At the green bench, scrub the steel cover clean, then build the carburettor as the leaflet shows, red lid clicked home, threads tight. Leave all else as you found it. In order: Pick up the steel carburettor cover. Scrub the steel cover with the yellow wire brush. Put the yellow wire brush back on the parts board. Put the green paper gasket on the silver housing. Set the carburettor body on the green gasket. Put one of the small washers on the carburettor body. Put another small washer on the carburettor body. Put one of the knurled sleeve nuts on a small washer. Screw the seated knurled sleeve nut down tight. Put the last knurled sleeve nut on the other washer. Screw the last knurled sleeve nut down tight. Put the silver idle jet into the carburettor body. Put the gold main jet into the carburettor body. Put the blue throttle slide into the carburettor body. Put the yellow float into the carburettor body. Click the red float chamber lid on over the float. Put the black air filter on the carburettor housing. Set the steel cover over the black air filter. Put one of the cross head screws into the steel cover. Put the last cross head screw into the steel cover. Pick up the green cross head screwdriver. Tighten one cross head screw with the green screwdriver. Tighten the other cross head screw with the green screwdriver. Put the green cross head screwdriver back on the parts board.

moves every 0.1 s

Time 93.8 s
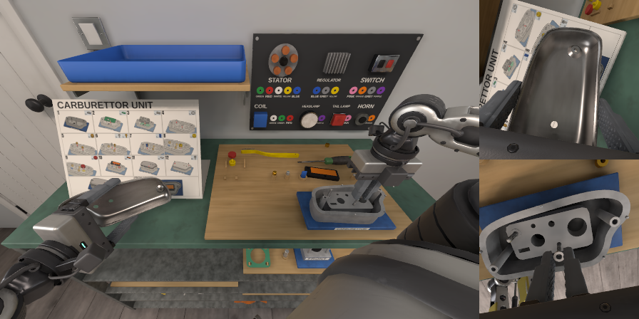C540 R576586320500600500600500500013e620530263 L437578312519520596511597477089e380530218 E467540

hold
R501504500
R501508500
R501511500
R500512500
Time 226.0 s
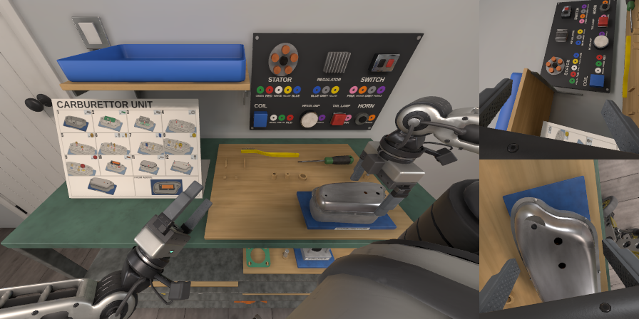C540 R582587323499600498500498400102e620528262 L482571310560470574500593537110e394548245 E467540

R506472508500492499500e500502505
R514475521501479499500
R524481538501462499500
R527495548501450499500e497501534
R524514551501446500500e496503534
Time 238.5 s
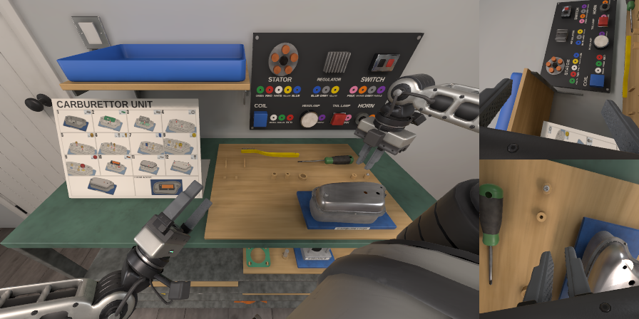C540 R593585347499600499544500410016e618531280 L482571310560470574500593537110e394548245 E467540

R541530522500478500500e498500510
R535530519501481499500e498501512
R525524514501485499500e498501510
R517517508501490499500e499501507
R508509504500495500500e499500504
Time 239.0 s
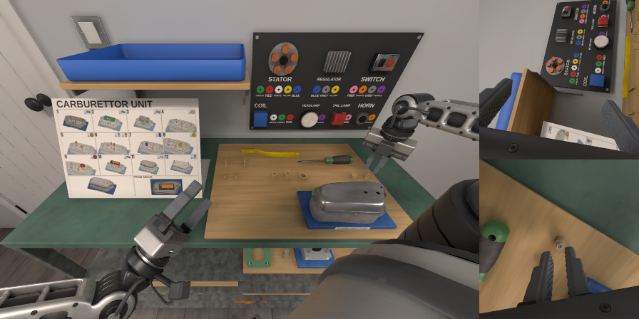C540 R610598356500600500570500428016e617531285 L482571310560470574500593537110e394548245 E467540

R503504502500498500500e499500502
R501501501e500500500
Re500500500
hold
hold
R500506500500500500497
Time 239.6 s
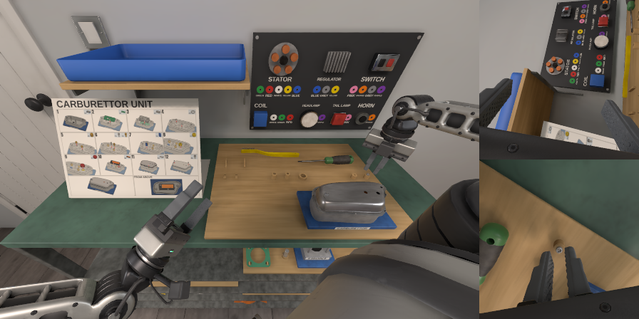C540 R610599356500600500570500429015e617531286 L482571310560470574500593537110e394548245 E467540

R500511500
R500512500
R500511500
hold
hold
hold
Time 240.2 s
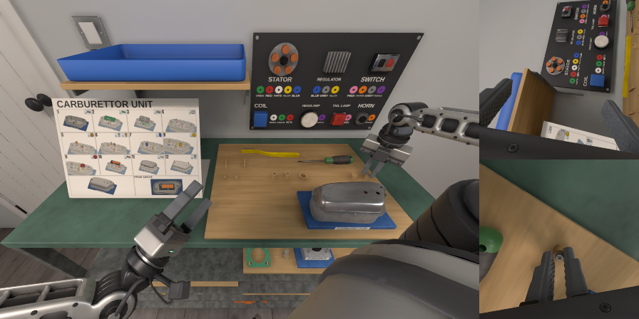C540 R610603356500600500571500429013e616531287 L482571310560470574500593537110e394548245 E467540

R500502500500500500496
hold
R500502500500500500497
hold
R500497500
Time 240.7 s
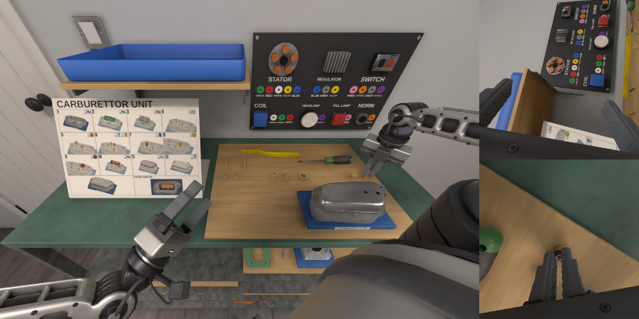C540 R610603356500600500571500429008e616531287 L482571310560470574500593537110e394548245 E467540

R500487500
R500478499500496500500
R499475497500490500500e503501492
R497479494500477500500e503502491
R495485490500461500500e503501489
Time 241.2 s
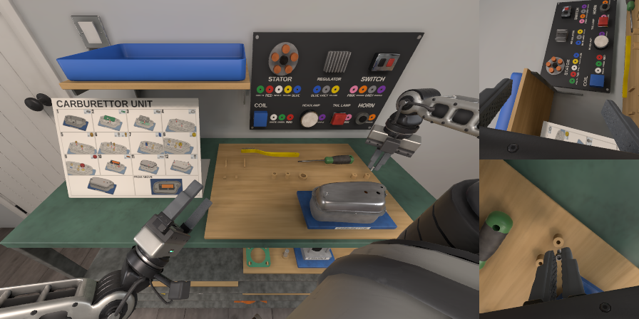C540 R610593355500600500581500442008e617531284 L482571310560470574500593537110e394548245 E467540

R493489488500450500500e503499488
R493490487500447500500e503500488
R493490487500446500500e504500488
R493490486500445500500e503500488
R493490486500445500500e503500488
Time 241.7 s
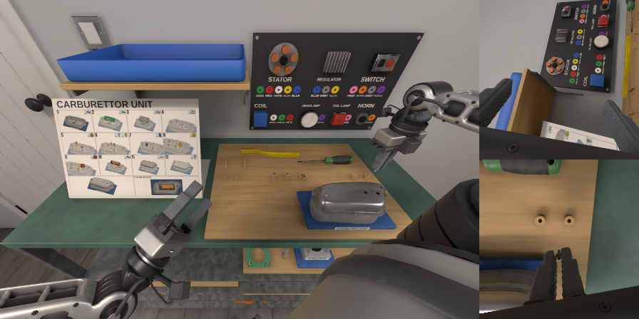C540 R606589349500600500597500523008e619531277 L482571310560470574500593537110e394548245 E467540

R492490487499445500500e503500489
R493490487499445500500
R493490487499446500500
R493490487500446500500e502500489
R492491487500446500500e501502489
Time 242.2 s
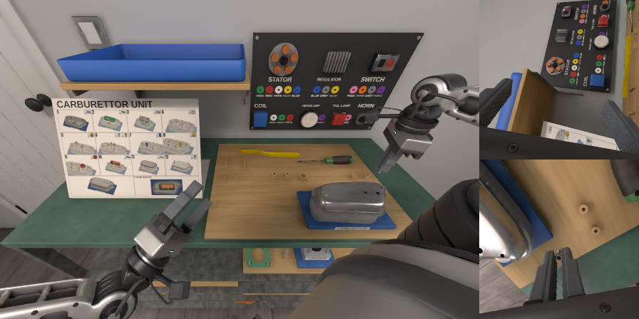C540 R602583341501600500524500597008e620530271 L482571310560470574500593537110e394548245 E467540

R492492486500447500500e500501489
R491494485499447500500e501500489
R492496485499447500500e500500489
R492497485499446500500e501501489
R492498485499447500500e500501489
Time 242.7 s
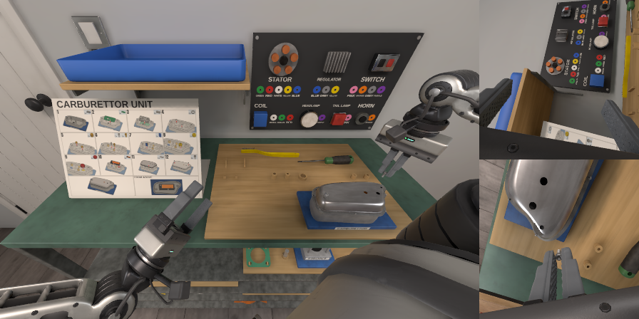C540 R598580333501600500433500574008e620530265 L482571310560470574500593537110e394548245 E467540

R491498485499449500500e500501489
R492500486500453501500e500501489
R493501488500458501500e500501489
R495501491499468500500e500502493
R497500495499482500500
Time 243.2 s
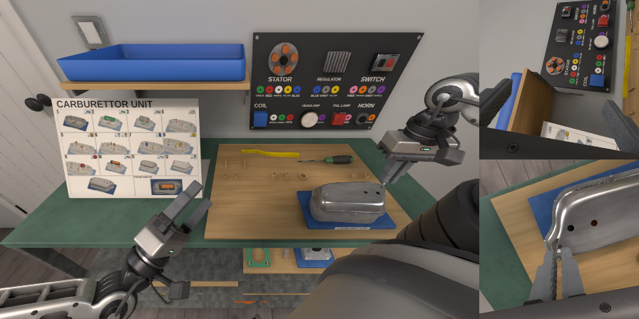C540 R594579327500600500400500504008e620531260 L482571310560470574500593537110e394548245 E467540

R499501498500492500500
R500501499500498500500
R500500500
hold
hold
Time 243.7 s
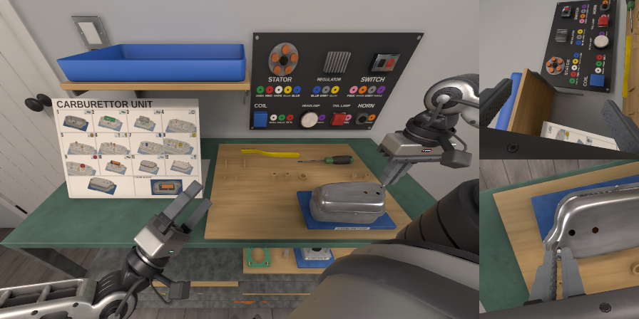C540 R594580326500600500400500497008e620531259 L482571310560470574500593537110e394548245 E467540

R500503501
R500506501
R500507501
R500505500
R499504500
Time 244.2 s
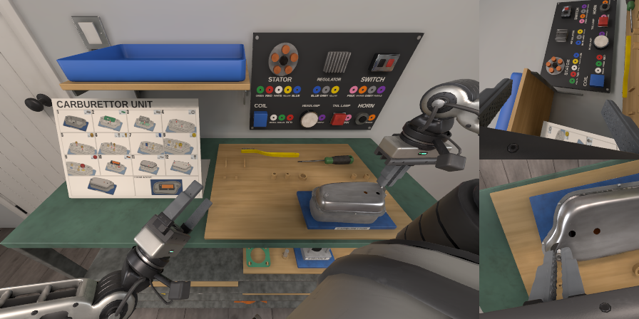C540 R593582326500600500400500497008e620531260 L482571310560470574500593537110e394548245 E467540

R499504500
R500505500
R500505500
hold
hold
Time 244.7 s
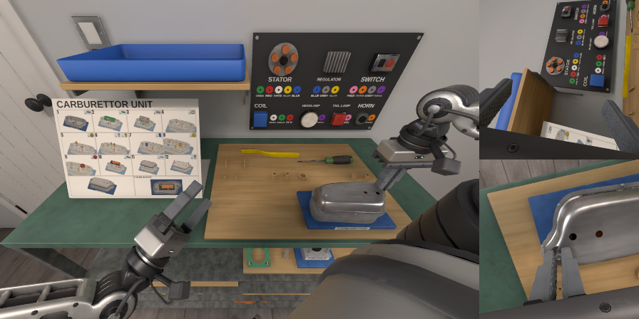C540 R593584326501600500400501497008e620531259 L482571310560470574500593537110e394548245 E467540

hold
R499500500500523501500e500503499
R499500500500547501500
R499500500500558500500e500500500
R499500500500559500500
